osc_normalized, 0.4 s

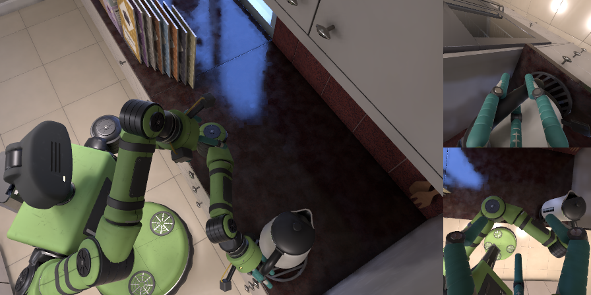R 380 185 442, 37 33 -87, 93 -16 34, 102. L 613 -53 155, 65 -31 -69, -76 -23 -61, 33. Camera 507 -149 1156, -10 42 -90, 97 25 0

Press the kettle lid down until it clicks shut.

[0.000, 0.000, 0.000, 0.000, 0.000, 0.000, -1.00, 0.033, -0.040, -0.016, 0.003, 0.005, -0.013, 0.55]
